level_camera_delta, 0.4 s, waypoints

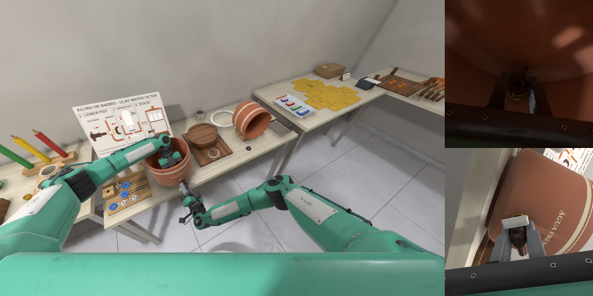R -202 715 374, -57 -1 82, -45 -83 -32, 21. L -247 714 437, 32 83 -45, 81 0 58, 28. Base. Head 0 48. Camera 769, 0 75 67, 100 0 0

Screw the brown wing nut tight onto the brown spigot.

R499500501500500500479 L502500497500500500472 B500500500
